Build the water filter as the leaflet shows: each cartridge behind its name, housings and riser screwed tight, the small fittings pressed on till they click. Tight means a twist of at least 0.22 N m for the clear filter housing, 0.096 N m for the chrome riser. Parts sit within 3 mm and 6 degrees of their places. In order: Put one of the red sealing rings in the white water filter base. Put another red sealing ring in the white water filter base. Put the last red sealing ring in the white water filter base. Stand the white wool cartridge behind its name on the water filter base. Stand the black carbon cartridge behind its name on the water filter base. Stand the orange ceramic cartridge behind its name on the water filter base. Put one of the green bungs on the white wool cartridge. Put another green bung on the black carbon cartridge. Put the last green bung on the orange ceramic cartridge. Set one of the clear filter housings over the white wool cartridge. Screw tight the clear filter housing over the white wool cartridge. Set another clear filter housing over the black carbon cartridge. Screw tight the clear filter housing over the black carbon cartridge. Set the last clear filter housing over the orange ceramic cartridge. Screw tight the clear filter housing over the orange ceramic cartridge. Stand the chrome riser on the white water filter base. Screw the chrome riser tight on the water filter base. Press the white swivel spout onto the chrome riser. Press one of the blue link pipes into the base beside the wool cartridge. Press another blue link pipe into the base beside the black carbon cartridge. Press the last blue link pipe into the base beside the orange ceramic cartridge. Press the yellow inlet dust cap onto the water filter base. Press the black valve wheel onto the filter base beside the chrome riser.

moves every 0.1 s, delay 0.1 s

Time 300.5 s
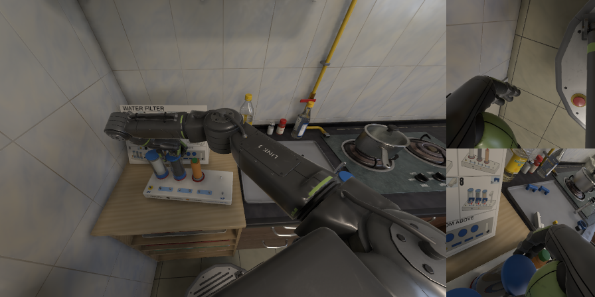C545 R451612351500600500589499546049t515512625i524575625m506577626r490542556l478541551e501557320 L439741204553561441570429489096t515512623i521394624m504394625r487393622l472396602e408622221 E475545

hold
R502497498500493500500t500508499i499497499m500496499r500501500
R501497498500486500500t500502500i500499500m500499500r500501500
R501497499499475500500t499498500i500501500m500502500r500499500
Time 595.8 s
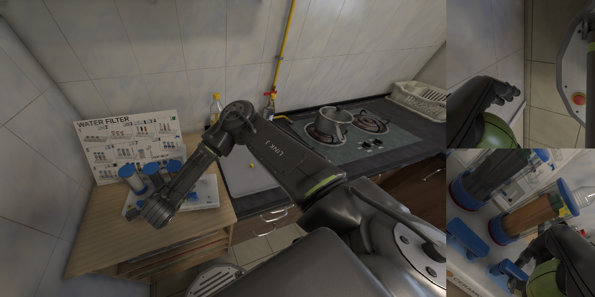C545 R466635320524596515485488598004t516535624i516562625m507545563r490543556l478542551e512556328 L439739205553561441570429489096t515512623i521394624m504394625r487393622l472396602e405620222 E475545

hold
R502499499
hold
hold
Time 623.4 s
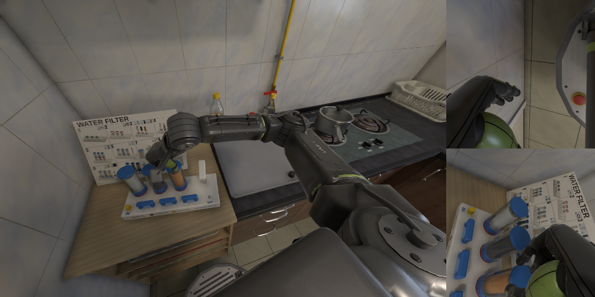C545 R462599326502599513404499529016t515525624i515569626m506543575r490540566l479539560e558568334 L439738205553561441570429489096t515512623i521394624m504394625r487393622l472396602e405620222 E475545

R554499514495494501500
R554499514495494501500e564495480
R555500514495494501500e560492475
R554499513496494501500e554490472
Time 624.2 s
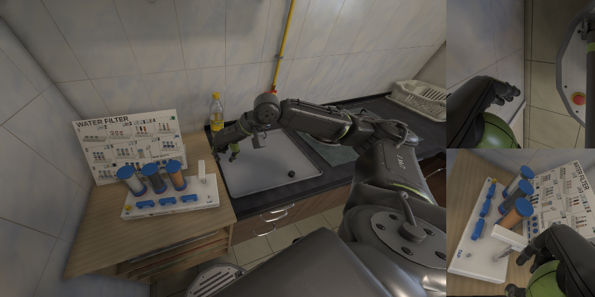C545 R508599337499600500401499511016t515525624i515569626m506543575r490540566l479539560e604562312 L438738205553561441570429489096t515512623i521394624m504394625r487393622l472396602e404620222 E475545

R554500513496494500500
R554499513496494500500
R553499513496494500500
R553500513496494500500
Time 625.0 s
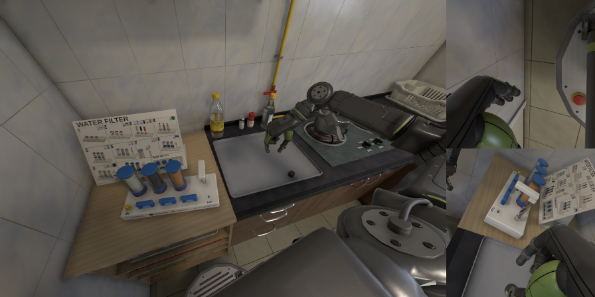C545 R554600348500599488400499492016t515525624i515569626m506543575r490540566l479539560e616556296 L438738205553561441570430489096t515512623i521394624m504394625r487393622l472396602e404620222 E475545

R547522511496493498500
R542530510495493498500
R537537509495492498500
R529543506496493497500e488513517
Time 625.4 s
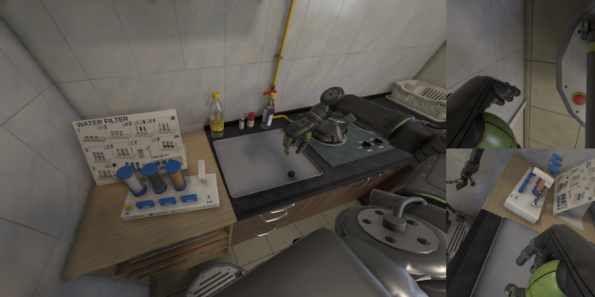C545 R574610353502598481402499482016t515525624i515569626m506543575r490540566l479539560e613559300 L438738205553561441570430489096t515512623i521394624m504394625r487393622l472396602e404620222 E475545

R523548504497494497500e487514516
R515549503497494498500
R509548501498495498500
R505541500499496498500
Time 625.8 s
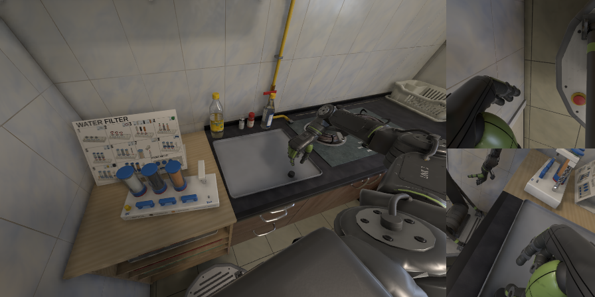C545 R583629355505597476403499475016t515525624i515569626m506543575r490540566l479539560e608565305 L438738205553561441570429489096t515512623i521394624m504394625r487393622l472396602e404620222 E475545

R502531499
R500516499500499499500
R500504499
R500499499500500500500
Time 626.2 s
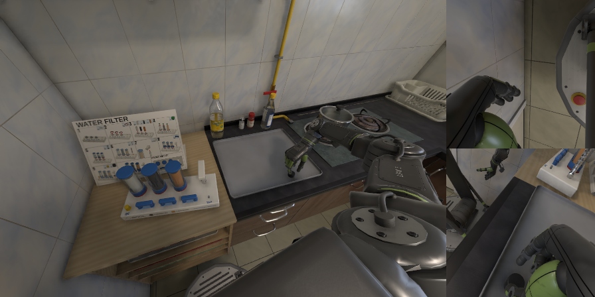C545 R585643355507597475404500471016t515525624i515569626m506543575r490540566l479539560e603572309 L438738205553561441570430489096t515512623i521394624m504394625r487393622l472396602e404620222 E475545

hold
hold
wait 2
R498498498
R497498498
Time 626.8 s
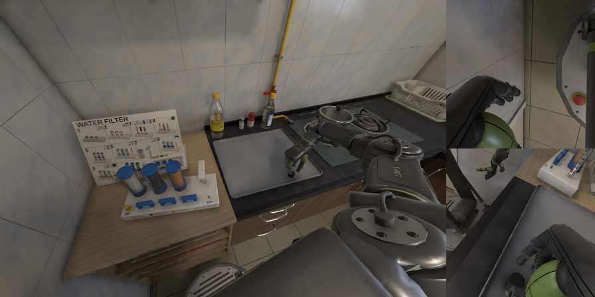C545 R585643355507596475404500471016t515525624i515569626m506543575r490540566l479539560e603572309 L438738205553561441570430489096t515512623i521394624m504394625r487393622l472396602e404620222 E475545

hold
hold
hold
R501504503t500490500i500509500
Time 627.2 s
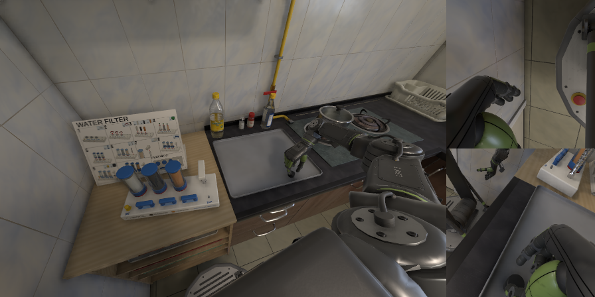C545 R584643355507596475404500471016t515525624i515569626m506543575r490540566l479539560e603572309 L438738205553561441570430489096t515512623i521394624m504394625r487393622l472396602e404620222 E475545

R502510506
R500514504
R500514500
R500509499
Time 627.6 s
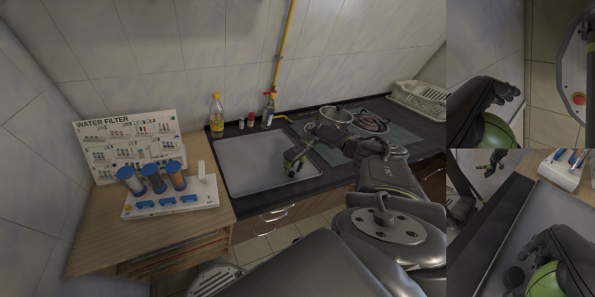C545 R585649357507596474404500471030t515516624i515578626m506543575r490540566l479539560e599576312 L438738205553561441570429489096t515512623i521394624m504394625r487393622l472396602e404620222 E475545

hold
hold
hold
Rt500506500i500495500
hold
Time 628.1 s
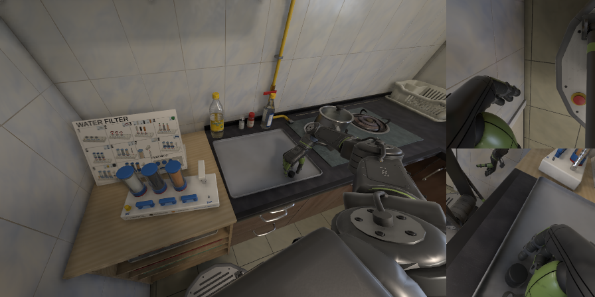C545 R585650357507596475404500471029t515517624i515577626m506543575r490540566l479539560e599576312 L438738205553561441570429489096t515512623i521394624m504394625r487393622l472396602e404620222 E475545

Ri500494500
Rt500504500i500494500
Ri500494500
Rt500503500i500494499
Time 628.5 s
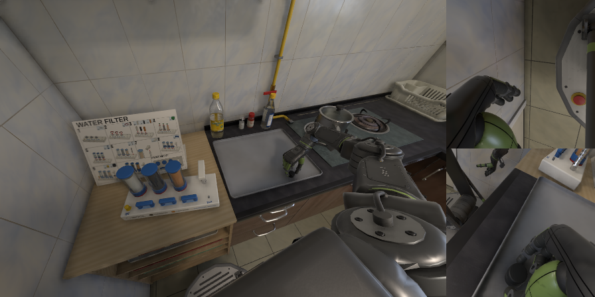C545 R585650357507596475404500471020t515522624i516570626m506543575r490540566l479539560e599576312 L438738205553561441570430489096t515512623i521394624m504394625r487393622l472396602e404620222 E475545

Rt500504500i500494500
Ri500495500
Ri500497499
Rt500510498i501490497m500500498r500500498l500500498
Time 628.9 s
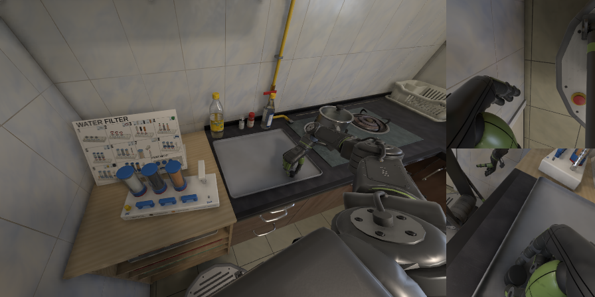C545 R585649357507596475404500471016t515524625i515565626m506543575r490540566l479539560e599576312 L438738205553561441570430489096t515512623i521394624m504394625r487393622l472396602e404620222 E475545

Rt501518495i502484494m500500497r500500497
Rt502520494i503482493m500500497l501500497
R499494499t502521494i503481493m500500497r500500497
R499485499501501500500m500500497r500500497l501501497
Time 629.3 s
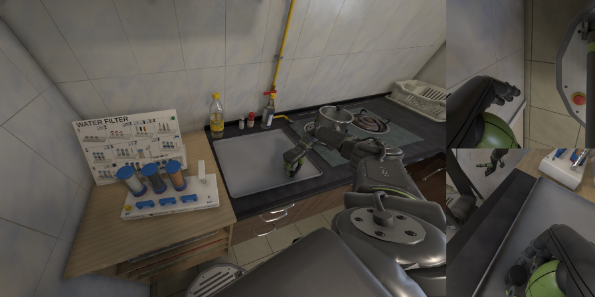C545 R585649357507596475404500471013t515526624i516564625m506543572r490540563l479539557e599576312 L438738205553561441570430489096t515512623i521394624m504394625r487393622l472396602e404620222 E475545

R497478500501504500500m500500497
R492476503500509500500t501517495i502484495m500500497r500501497l500500498
R483474508500513500500t500511498i501490498m500500497l500500498
R473471513500516500500t500509498i501492498m500500497r500501497l500500498
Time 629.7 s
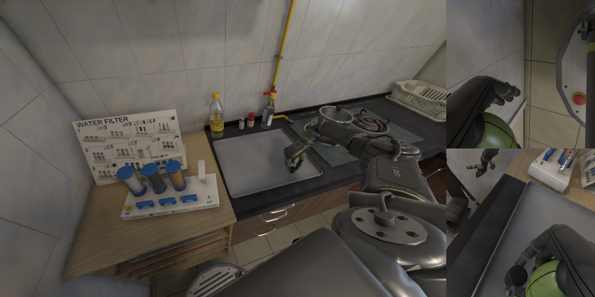C545 R581639359505597475402500483014t515526624i515565625m507544567r490541559l479540554e603571310 L438738205553561441570430489096t515512623i521394624m504394625r487393622l472396602e404620222 E475545

R465469517500516500500i501491498m500500497l500501498e502488501
R461469519500515500500m500500497r500501498l500501498
R461471519500516500500m500501498
R464474517501517501500
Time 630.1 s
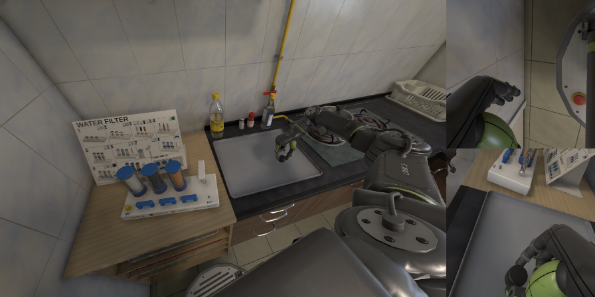C545 R568628366500597474400500503014t515526624i515565625m507544564r490541557l478541552e604568310 L438738205553561441570429489096t515512623i521394624m504394625r487393622l472396602e404620222 E475545

R466476516501517501500i502489497m500501499r500502499l500501499
R466476516501518500500t501511498i502488497
R465476516500518500500
R465476517500519500500t501512497i502487496
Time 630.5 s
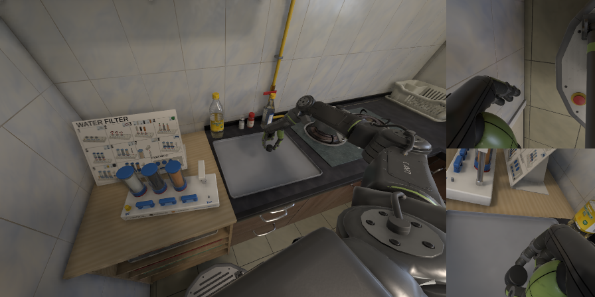C545 R551617374492597475405500532015t515525624i515565625m507545563r490543555l478542551e602566312 L438738205553561441570430489096t515512623i521394624m504394625r487393622l472396602e404620222 E475545

R464475518501519500500
R462474518501518500500
R461473517501517500500i502488497
R462473517501516500500e484492515
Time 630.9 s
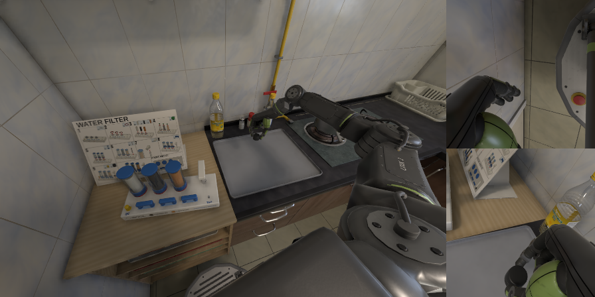C545 R535607383486597479417500556015t515525624i516564625m507545563r490543555l478542551e598564317 L438738205553561441570430489096t515512623i521394624m504394625r487393622l472396602e404620222 E475545

R467476515501513500500e484491514
R473481512500510500500
R482488507500506500500
R492493502
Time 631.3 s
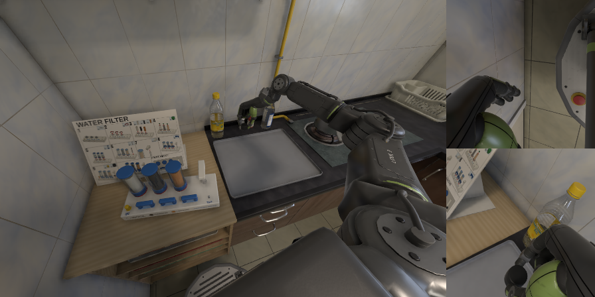C545 R523599389483597481426500568014t515525624i516564626m507545562r490543555l478542551e592561322 L438738205553561441570429489096t515512623i521394624m504394625r487393622l472396602e404620222 E475545

hold
hold
hold
R500499499
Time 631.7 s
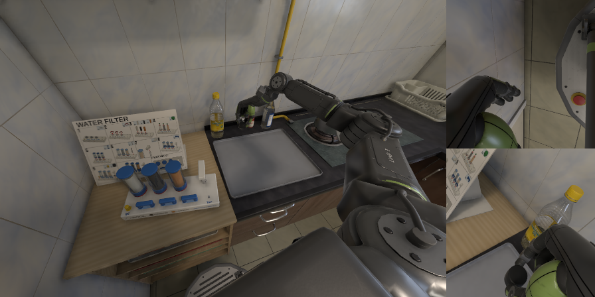C545 R523599389483597481427500568014t515525624i516564626m507545562r490543555l478542551e591561322 L438738205553561441570430489096t515512623i521394624m504394625r487393622l472396602e404620222 E475545

B499500499
B495500490
B487501473
B479501456
B472502443
